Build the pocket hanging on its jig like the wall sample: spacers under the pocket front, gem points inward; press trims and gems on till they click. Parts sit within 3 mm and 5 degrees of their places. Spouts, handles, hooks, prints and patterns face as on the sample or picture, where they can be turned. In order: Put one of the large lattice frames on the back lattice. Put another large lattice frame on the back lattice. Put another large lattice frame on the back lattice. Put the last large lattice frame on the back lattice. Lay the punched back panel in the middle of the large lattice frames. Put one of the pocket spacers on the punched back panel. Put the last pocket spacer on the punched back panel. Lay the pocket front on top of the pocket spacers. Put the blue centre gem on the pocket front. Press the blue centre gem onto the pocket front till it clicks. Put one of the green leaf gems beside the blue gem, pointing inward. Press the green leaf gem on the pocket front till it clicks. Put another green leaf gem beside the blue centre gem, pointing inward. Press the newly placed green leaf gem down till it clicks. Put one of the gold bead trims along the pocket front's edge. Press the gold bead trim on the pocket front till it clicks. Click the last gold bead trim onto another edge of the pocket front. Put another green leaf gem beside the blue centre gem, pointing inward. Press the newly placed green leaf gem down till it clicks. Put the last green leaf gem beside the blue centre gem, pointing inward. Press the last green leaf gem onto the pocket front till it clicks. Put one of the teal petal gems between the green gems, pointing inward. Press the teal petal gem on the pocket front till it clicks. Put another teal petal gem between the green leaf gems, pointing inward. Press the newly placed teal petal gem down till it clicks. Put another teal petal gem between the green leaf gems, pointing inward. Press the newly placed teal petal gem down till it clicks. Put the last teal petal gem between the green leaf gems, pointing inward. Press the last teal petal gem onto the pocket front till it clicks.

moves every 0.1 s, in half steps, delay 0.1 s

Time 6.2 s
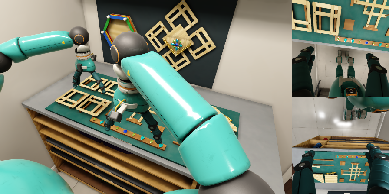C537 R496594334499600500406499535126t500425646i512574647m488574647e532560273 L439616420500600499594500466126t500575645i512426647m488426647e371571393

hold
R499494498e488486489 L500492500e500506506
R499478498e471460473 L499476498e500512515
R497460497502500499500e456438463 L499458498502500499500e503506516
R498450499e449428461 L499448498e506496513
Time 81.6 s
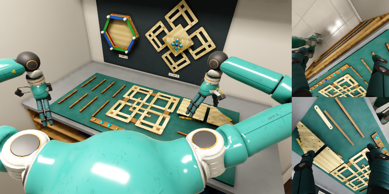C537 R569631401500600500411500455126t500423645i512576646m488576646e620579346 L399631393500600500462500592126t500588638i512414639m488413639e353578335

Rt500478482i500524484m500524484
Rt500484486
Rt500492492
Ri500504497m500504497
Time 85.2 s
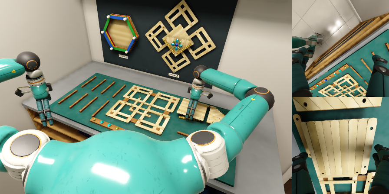C537 R572667442502600499459500409126t500411637i512588638m488588638e606598377 L399631393500600500462500592126t500588638i512414639m488413639e353578335

hold
hold
Rt500505504i500494504m500494504
Rt500511507i500493504m500493504
Rt500506504i500493504m500493504
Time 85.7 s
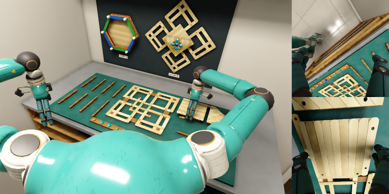C537 R572668442502600499459500409126t500413639i512586640m488586640e606598377 L399631393500600500462500592126t500588638i512414639m488413639e353578335

Rt500507504i500494504m500494504
Rt500502501i500498501m500498501
Rt500505502i500496501m500497501
Rt500507503i500495502m500495502
hold
Rt500507503
hold
Ri500495502m500495502
R500500500
R500492500
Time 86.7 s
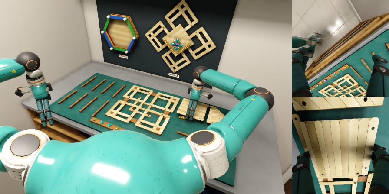C537 R572667442502600499459500409126t500418642i512582642m488582642e606598377 L399631393500600500462500592126t500588638i512414639m488413639e353578335

R500480500
R500462500
R496448500
R471448503
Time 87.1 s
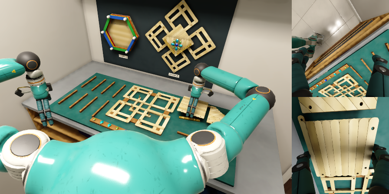C537 R572662442502600499459500409126t500418642i512582642m488582642e607596377 L399631393500600500462500592126t500588638i512414639m488413639e353578335

R440460507e474484526
R412478512e461492538
R396492515e447500550
R391502515
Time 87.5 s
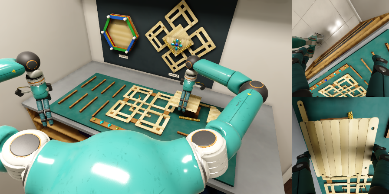C537 R557655444502600499459500409126t500418642i512582642m488582642e601593381 L399631393500600500462500592126t500588638i512414639m488413639e353578335

R392500516501502502500
R391500515
R389498515501500502500
R390500517501500502500
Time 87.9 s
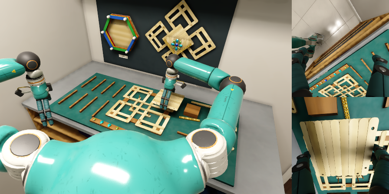C537 R533655447501600499458500409126t500418642i512582642m488582642e588596393 L399631393500600500462500592126t500588638i512414639m488413639e353578335

R392500516e418500536
R399502513501500502500e420498531
R410506513e424506525
R437522509e444514517
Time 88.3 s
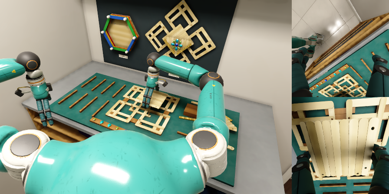C537 R513655450501600500458500409126t500418642i512582642m488582642e570596401 L399631393500600500462500592126t500588638i512414639m488413639e353578335

R459532506e466516507
R482534503
R494524502
R500514500
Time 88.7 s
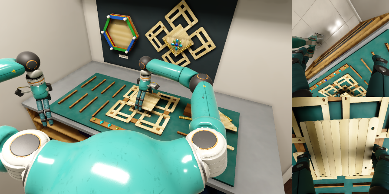C537 R503661451501600500458500409126t500419642i512582642m488582642e560600403 L399631393500600500462500592126t500588638i512414639m488413639e353578335

hold
hold
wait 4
R501500502
R504502505499500498500
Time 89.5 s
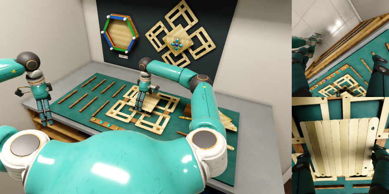C537 R503662451500600500458500409126t500419642i512582642m488582642e561601403 L399631393500600500462500592126t500588638i512414639m488413639e353578335

R506504508
R506506508499498498500
R502508504
R500510500
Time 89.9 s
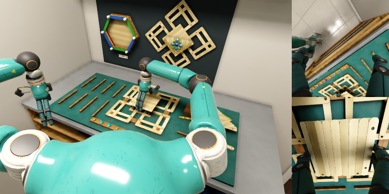C537 R504663453501600499459500409126t500419642i512582642m488582642e560601403 L399631393500600500462500592126t500588638i512414639m488413639e353578335

R500512500
R500512500
R500510500
R500510500
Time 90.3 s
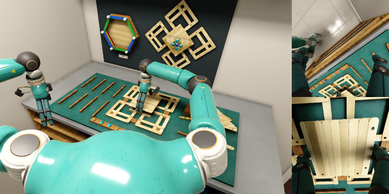C537 R504666453502600499459500409126t500419642i512582642m488582642e559602403 L399631393500600500462500592126t500588638i512414639m488413639e353578335

R500510500
R500510500
R500510500
R500510500
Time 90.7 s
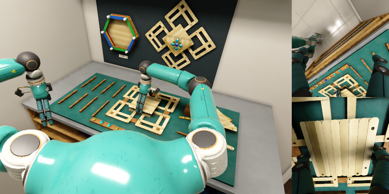C537 R504668453502600499459500409126t500419642i512582642m488582642e559604403 L399631393500600500462500592126t500588638i512414639m488413639e353578335

R500510500
R500510500
R501510502
R501510502
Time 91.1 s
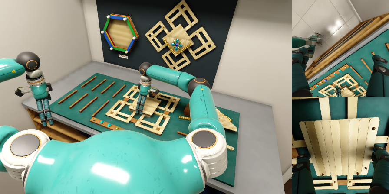C537 R504670453502600499459500409126t500419642i512582641m488582642e559605403 L399631393500600500462500592126t500588638i512414639m488413639e353578335

R500510500
R502510499
Rt500506503i500494503m500494503
hold
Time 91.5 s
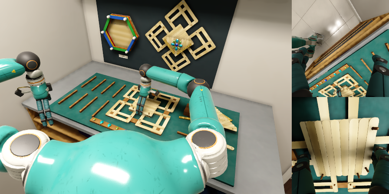C537 R504672453501600499459500409126t500419642i512582641m488582642e559606403 L399631393500600500462500592126t500588638i512414639m488413639e353578335

hold
R500502500t500503502i500497502m500497502
Rt500501500i500499500m500499500
Rt500499499i500502499m500501499
Rt500498498i500503498m500503498
Ri500503498m500503498
hold
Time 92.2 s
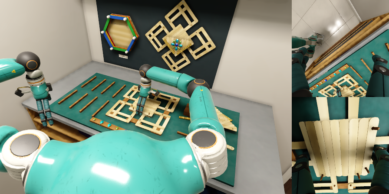C537 R504672453502600499459500409126t500417641i512583641m488583641e559606403 L399631393500600500462500592126t500588638i512414639m488413639e353578335

hold
hold
Ri500502499m500501499
Ri500502498
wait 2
Rm500501499
R500494500
R500486500i500501500
